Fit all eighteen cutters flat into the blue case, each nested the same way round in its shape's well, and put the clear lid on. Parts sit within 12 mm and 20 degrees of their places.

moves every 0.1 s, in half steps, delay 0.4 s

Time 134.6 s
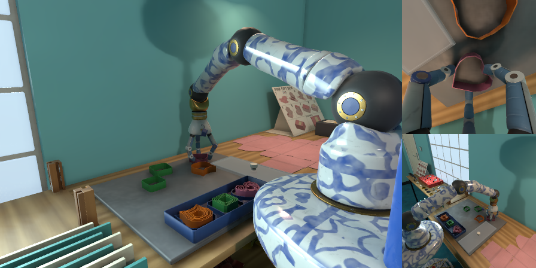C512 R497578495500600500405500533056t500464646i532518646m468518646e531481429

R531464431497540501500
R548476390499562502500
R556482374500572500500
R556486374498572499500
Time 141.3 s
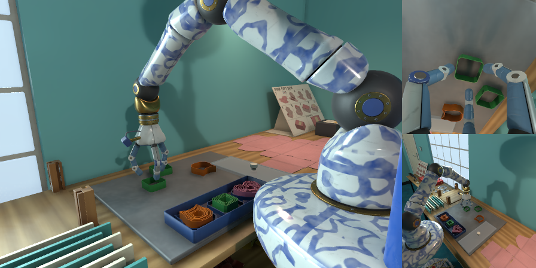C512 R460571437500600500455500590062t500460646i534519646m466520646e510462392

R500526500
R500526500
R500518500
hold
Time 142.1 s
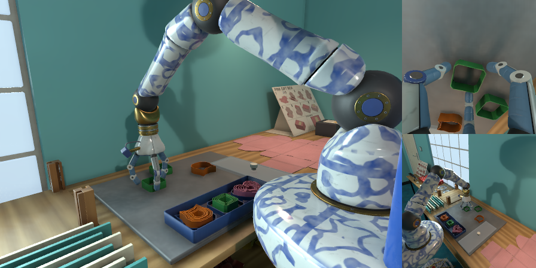C512 R459578437500600500456500590076t500454646i539523646m460523646e507466394

Rt500505500m504498500
Rt500505500i496498500m504498500
Rt500501500i499500500m501499500
Rt500503499i496497499m505497499
Rt500506498i491495498m509495498
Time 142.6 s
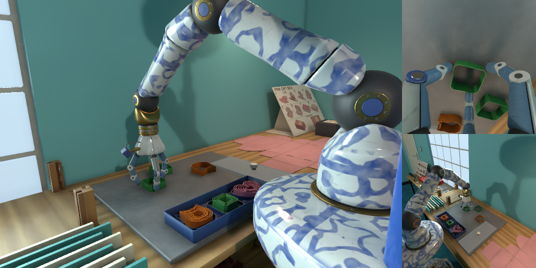C512 R459579437500600500456500590070t500457647i537522646m462522646e507466394

Rt500508498i490494498m510494498
Rt500507499
hold
hold
R500476500m509496498
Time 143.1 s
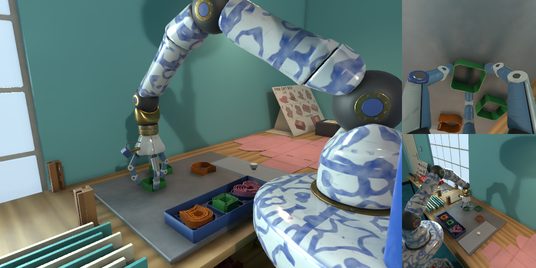C512 R459579437500600500456500590064t500460646i535520646m465520646e507466394

R503454499
R510444494
R524450483
R556464461
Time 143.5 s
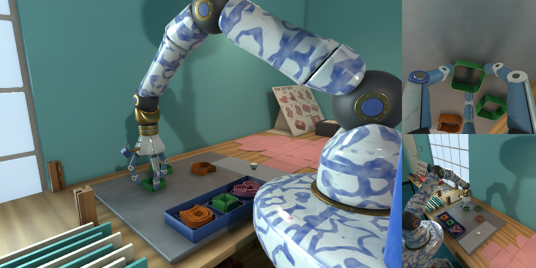C512 R459579437500600500456500590063t500461646i534520646m465520646e507466394

R587476441
R598484431
R598492431
R597498433
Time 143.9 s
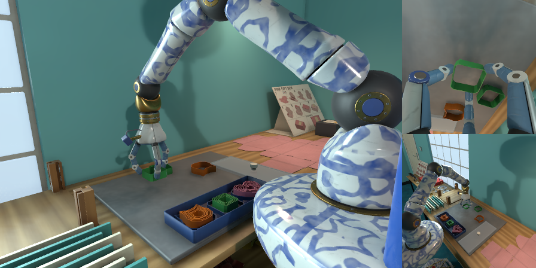C512 R461568435500600500456500590063t500461646i535520646m466520646e512459391

R597502433
R597508433
R595512434
R581514443
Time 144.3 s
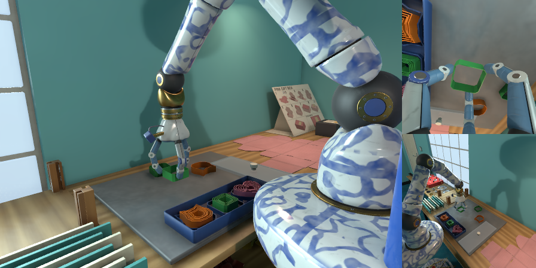C512 R481565422499600501456499590063t500461646i535520646m466520646e525445382

R567514453
R542520470
R522524484
R507518495
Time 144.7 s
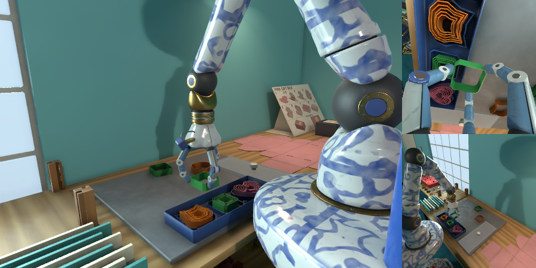C512 R501566408499600501456499590063t500461646i535520646m466520646e537436376

hold
hold
hold
hold
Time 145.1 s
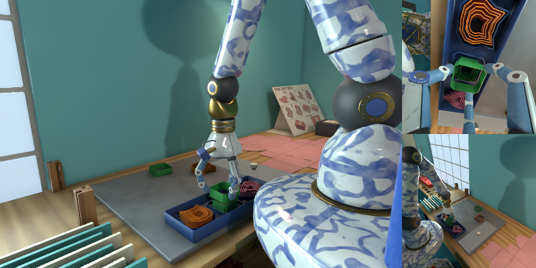C512 R511570401500600500456500590063t500461646i535520646m466520646e540435375

hold
R500508500
R500516500
R500516500
R502512501
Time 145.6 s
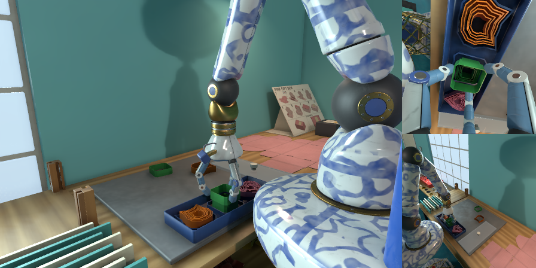C512 R511571401500600500456500590063t500461646i535520646m466520646e539435376

R502512501
R500512500
R498508499
R501506498
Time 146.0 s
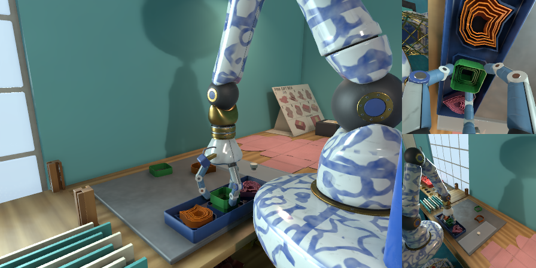C512 R511573401500600500456500590063t500461646i535520646m466520646e537436377

hold
hold
hold
Rt500503499i495497499m505498499
